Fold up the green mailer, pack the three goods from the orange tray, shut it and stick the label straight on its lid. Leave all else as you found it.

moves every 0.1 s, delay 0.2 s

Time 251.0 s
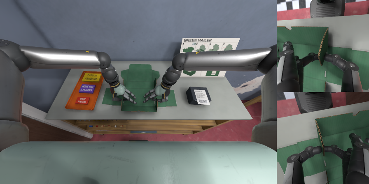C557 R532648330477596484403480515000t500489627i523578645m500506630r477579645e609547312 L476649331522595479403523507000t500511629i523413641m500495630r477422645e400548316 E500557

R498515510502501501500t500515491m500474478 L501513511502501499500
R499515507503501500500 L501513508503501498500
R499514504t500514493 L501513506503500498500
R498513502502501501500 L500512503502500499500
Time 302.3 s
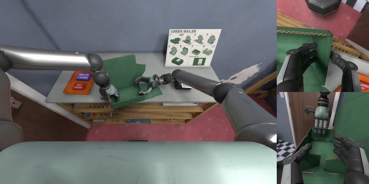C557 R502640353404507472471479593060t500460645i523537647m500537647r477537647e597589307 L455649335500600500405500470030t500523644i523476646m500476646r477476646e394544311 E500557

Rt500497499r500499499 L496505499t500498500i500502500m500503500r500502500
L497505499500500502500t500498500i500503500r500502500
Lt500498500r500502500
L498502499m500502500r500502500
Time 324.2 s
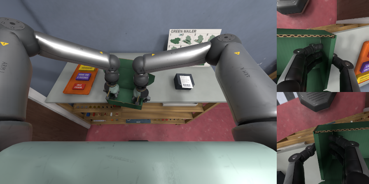C557 R507650331504600500402504520027t500479644i523524646m500524646r477524646e571549325 L453652344477597506405476522004t500515644i523493643m500493643r477493643e415537320 E500557

Rt500505499i500495500m500496500r500496500
Rt500506498i500495499m500496499r500496499
R501501499t500507498i500495499m500495499r500496499
Rt500508498i500495499m500495499r500495499
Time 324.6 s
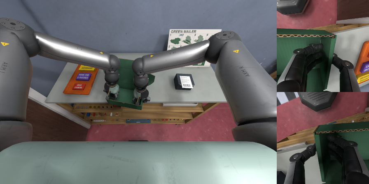C557 R508651331505600500402505520021t500482643i523521646m500521646r477521646e569547325 L453652344477597506405476522004t500515644i523493643m500493643r477493643e415537320 E500557

Rm500495499
Rt500509498i500494499m500494499r500494499
Rt500510496i500493498m500493498
Rt500511496i500492498r500493498
Rt500512496m500492498r500492498
hold
R501500499500500503500t500514495i500491498m500491498r500492498
R502499499501500510500
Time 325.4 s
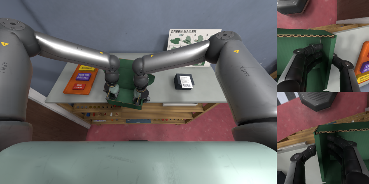C557 R508651331505600500402505520019t500483643i523520646m500520646r477520646e569547325 L453652344477597506405476522004t500515644i523493643m500493643r477493643e415537320 E500557

R503497499503500516500t500516493i500490497m500491497r500491497
R504495499504500517500
R503495498504500517500t500517493i500490497m500490497r500490497
R503495498503500517500i500489496m500489496r500489497
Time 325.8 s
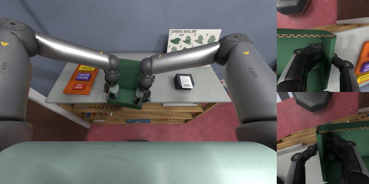C557 R508651331492600502402492520017t500484643i523518646m500518646r477518646e581549323 L453652344477597506405476522004t500515644i523493643m500493643r477493643e415537320 E500557

R503495499503500517500
R503495499504500517500t500516493i500487496m500488496r500488496e542511477
R503495499504500518500t500517492i500487495m500487495r500487495
R503495499504500518500
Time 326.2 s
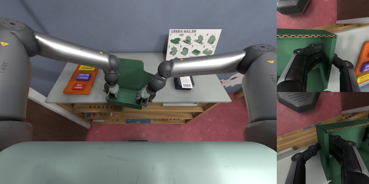C557 R509649331468595507407467519015t500486643i523519647m500519646r477519647e600554316 L453652344477597506405476522004t500515645i523493643m500493643r477493643e415537320 E500557

R503496499503500514500i500485494m500485494r500485494
R501497500
R498499500499500499500t500515494i500484494m500484494r500484494
R496500499498500491500t500516493r500485493
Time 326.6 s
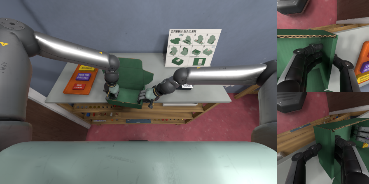C557 R509648331447584511417446517012t500489641i523518647m500518647r477519647e615559305 L453652344477597506405476522004t500515645i523493643m500493643r477494643e415537320 E500557

R495501500497500485500
R495502500496500483500t500519491i500486494r500486494
R495502500496500482500
R496502500497500482500t500522488
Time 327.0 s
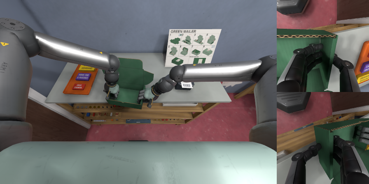C557 R509648331458590509412457518010t500487642i523515646m500515646r477515646e608556311 L453652344477597506405476522004t500515645i523493643m500493643r477494643e415537320 E500557

R496503500497500482500e449485521
R496503500497500482500t500525487i500488495
R496504500497500482500
R496506499496501482500e444493510
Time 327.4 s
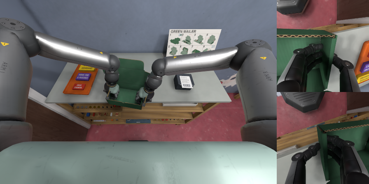C557 R508650331482598503404482520010t500486643i523513645m500513644r477513644e588550321 L453652344477597506405476522004t500515645i523493643m500493643r477494643e415537320 E500557

R496508499496501482500t500528485i500491497m500492498r500492498e441490507
R497510499497500483500e443492503
R498510499498500488500t500528484i500491498m500491498r500491498e461500501
R500509499499500494500
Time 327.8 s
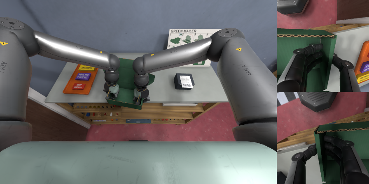C557 R508650331507600498402507521009t500484644i523511643m500511643r477511643e566545326 L453652344476597506405476522004t500515645i523493643m500493643r477494643e415537321 E500557

Lt500474486i500511495m500509496r500506498
hold
hold
R503506498501500507500
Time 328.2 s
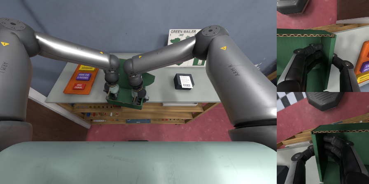C557 R507651332517598497404517520010t500483645i523510643m500510643r477510643e557544326 L453652345477597506405476522004t500515644i523493643m500493643r477493643e415537321 E500557

R504504498503500514500
R505502498503500517500
R504500498503500518500
R503498498504500518500t500526486i500490496m500490496r500490496
